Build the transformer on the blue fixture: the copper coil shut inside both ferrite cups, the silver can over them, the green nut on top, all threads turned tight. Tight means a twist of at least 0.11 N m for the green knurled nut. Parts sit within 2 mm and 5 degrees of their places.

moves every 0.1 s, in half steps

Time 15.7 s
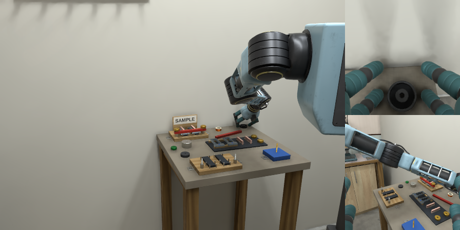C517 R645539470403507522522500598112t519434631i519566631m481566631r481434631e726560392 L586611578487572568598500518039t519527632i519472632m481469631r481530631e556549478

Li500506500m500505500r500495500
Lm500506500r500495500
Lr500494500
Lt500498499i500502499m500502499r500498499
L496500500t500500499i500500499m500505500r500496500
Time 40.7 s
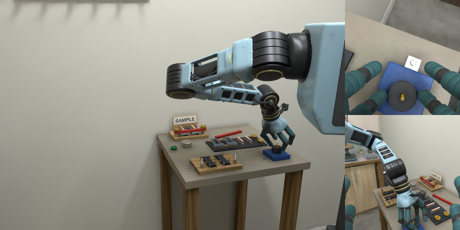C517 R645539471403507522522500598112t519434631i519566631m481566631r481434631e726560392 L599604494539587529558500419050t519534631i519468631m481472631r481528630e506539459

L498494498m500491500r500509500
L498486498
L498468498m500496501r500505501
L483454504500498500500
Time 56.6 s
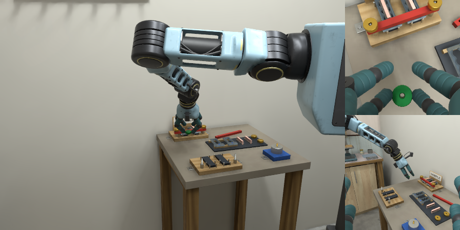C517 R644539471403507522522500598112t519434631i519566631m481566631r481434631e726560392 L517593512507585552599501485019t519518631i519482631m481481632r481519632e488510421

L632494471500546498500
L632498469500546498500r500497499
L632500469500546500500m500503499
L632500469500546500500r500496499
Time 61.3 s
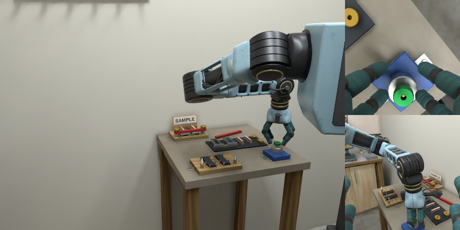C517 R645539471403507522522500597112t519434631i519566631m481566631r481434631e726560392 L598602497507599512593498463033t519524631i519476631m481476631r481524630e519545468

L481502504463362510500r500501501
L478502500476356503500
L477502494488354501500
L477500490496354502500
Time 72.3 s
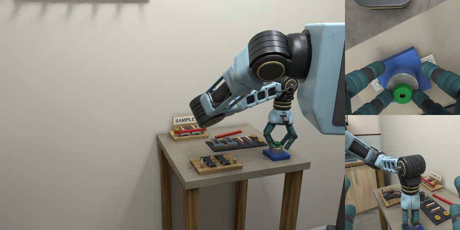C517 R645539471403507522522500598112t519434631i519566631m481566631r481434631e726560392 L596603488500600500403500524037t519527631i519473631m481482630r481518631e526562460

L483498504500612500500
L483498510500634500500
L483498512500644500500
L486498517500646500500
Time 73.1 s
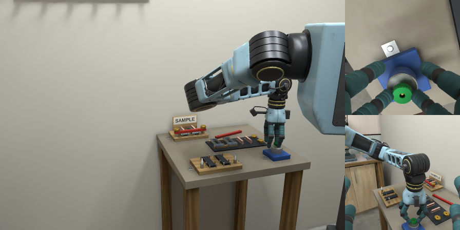C517 R645539471403507522522500597112t519434631i519566631m481566631r481434631e726560392 L593603493500600500525500597037t519527631i519473631m481482630r481518631e521551465

L508498519500646498500
L512498517500648500500
L515498514500648500500
L517498510500648500500
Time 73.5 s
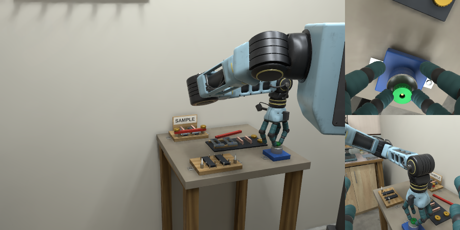C517 R645539471403507522522500597112t519434631i519566631m481566631r481434631e726560392 L595603496499600500589501546037t519527631i519473631m481482630r481518631e523548469

L519498506500648498500
L520498502500648498500
L520498498500646498500
L521498492500646498500
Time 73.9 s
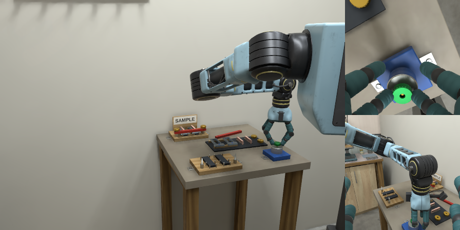C517 R645539470403507522522500597112t519434631i519566631m481566631r481434631e726560392 L598603496500600500594500465037t519527631i519473631m481482630r481518631e526545472

L519498488500648498500
L516498486500648498500
L512498481500648498500
L508498479500648500500
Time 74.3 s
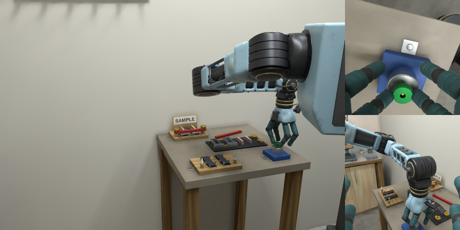C517 R645539471403507522522500598112t519434631i519566631m481566631r481434631e726560392 L601603494500600500536500407037t519527631i519473631m481483630r481518631e527542474

L504498478500648500500
L500498476500648500500
L496498477500648500500
L492498479498648500500
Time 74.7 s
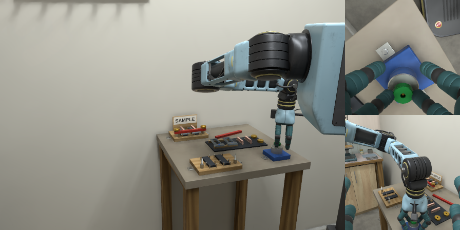C517 R645539471403507522522500598112t519434631i519566631m481566631r481434631e726560392 L600603491500600501455500411037t519527631i519473631m481483630r481518631e526539475

L488498481498640500500
L490498485498602500500
hold
hold
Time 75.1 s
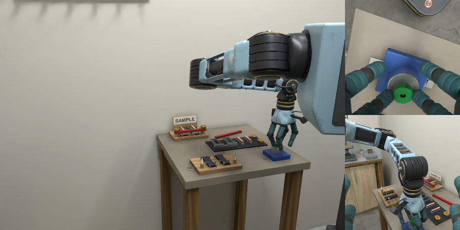C517 R645539471403507522522500598112t519434631i519566631m481566631r481434631e726560392 L599603489500600500415500447037t519527631i519473631m481483630r481518631e525536475

hold
L500498496500502500500
hold
hold
L500498498500496500500m500506498r500493498
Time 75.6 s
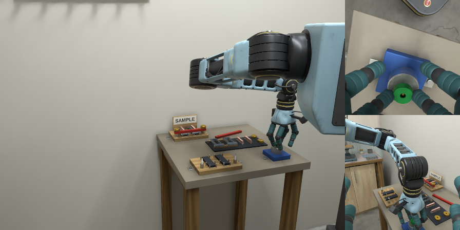C517 R645539471403507522522500598112t519434631i519566631m481566631r481434631e726560392 L599603489500600500415500448037t519527631i519473631m481483630r481519631e525536475

L502498498500488500500m500501500r500501500
L504498500500470500500t500502500i500498500m500498500r500502500
L506498503502446500500t500504500i500496500m500496500r500504500
L507500507502414500500t500502500i500498500
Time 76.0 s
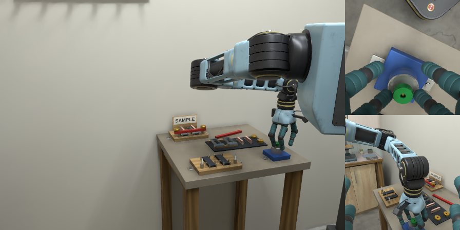C517 R645539471403507522522500598112t519434631i519566631m481566631r481434631e726560392 L600603489500600500427500432042t519529631i519471631m481480630r481522631e525537475

L509500513502384500500m500495500r500504500
L508500517500366500500t500499500m500493500r500506500
L504500519500358500500
L500498520500356500500
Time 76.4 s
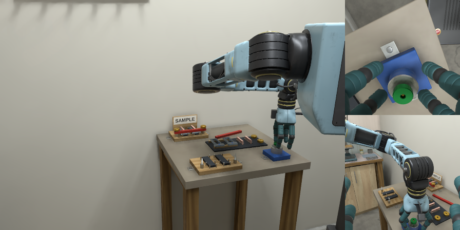C517 R645539471403507522522500597112t519434631i519566631m481566631r481434631e726560392 L601603492500600500492500400042t519529631i519471631m481474631r481527631e527540475

L496498520502356500500m500498501
L492498519502356500500
L488500517502354500500m500499500
L482500514502354500500
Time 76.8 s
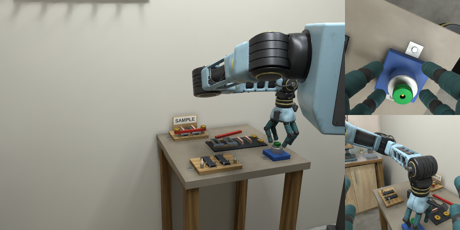C517 R645539471403507522522500598112t519434631i519566631m481566631r481434631e726560392 L600603496500600500568500427042t519529631i519471631m481472631r481528631e527542474

L481500510500354500500
L479498506500354500500
L478498502500354500500
L476500498502356502500
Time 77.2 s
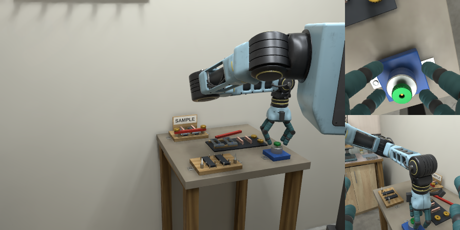C517 R645539471403507522522500598112t519434631i519566631m481566631r481434631e726560392 L597603497500600500600500501042t519529631i519471631m481472631r481528631e525545471

L477500494502356502500
L479500490500356500500
L481498486500354500500
L484500482500354500500
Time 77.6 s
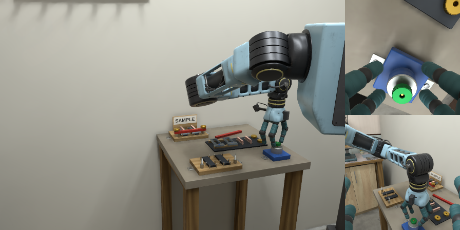C517 R645539471403507522522500598112t519434631i519566631m481566631r481434631e726560392 L593603495500600500567500574042t519529631i519471631m481472631r481528631e522548468

L488500479500354500500
L492500477500354502500
L496500477500354502500
L502500478500354500500
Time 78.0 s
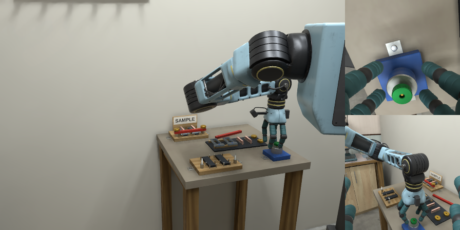C517 R645539471403507522522500598112t519434631i519566631m481566631r481434631e726560392 L592603492500600500491500600042t519529631i519471631m481472631r481528631e521552465

L506500479500356500500
L510498479500356500500
L514498481500354500500
L518498486500354500500
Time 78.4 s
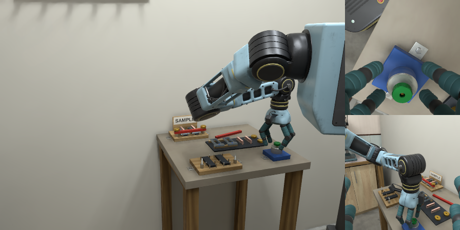C517 R645539471403507522522500598112t519434631i519566631m481566631r481434631e726560392 L594603489500600500420500560042t519529631i519471631m481472631r481528631e523557462

L517500488500362500500
L513500491500400500500
hold
L502500498500478500500
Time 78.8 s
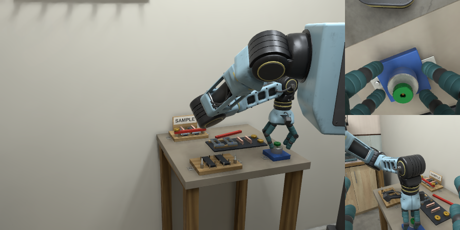C517 R645539471403507522522500598112t519434631i519566631m481566631r481434631e726560392 L596603488500600500401500512042t519529631i519471631m481472631r481528631e526562460

hold
hold
hold
Lm500506502r500493501
Lm500514497r500486497
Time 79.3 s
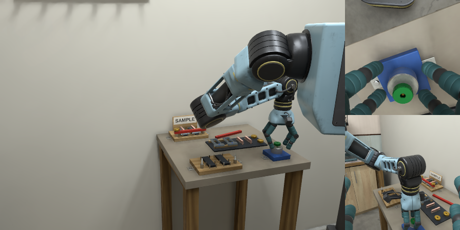C517 R645539471403507522522500598112t519434631i519566631m481566631r481434631e726560392 L596603488500600500401500510042t519529631i519471631m481474632r481525631e527562460

Lm500514497r500486497
Lm500514496r500486496
Lm500514495r500486495
L498498498
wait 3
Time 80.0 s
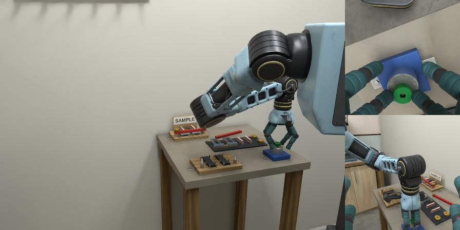C517 R645539471403507522522500597112t519434631i519566631m481566631r481434631e726560392 L596603488500600500401500510042t519529631i519471631m481482630r481518630e527562460

L496498498500520500500
L492498499500544500500
L488498503500580500500
L483498506500612500500
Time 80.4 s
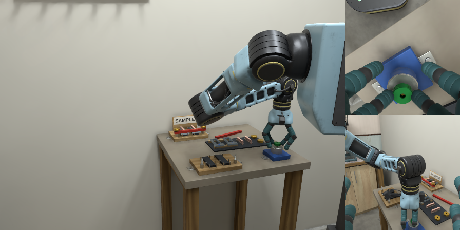C517 R645539471403507522522500598112t519434631i519566631m481566631r481434631e726560392 L595603488500600500408500538042t519529631i519471631m481483630r481518630e525561460

L481498510500634500500
L482498514500644500500
L486500519500648500500
L490500519500648498500
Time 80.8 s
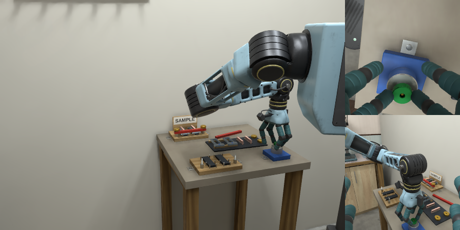C517 R645539471403507522522500597112t519434631i519566631m481566631r481434631e726560392 L593603491500600500464500593042t519529631i519471631m481482630r481518630e522555463

L494498521500648498500
L500498522500648500500
L506498521500650500500
L510498519500650500500
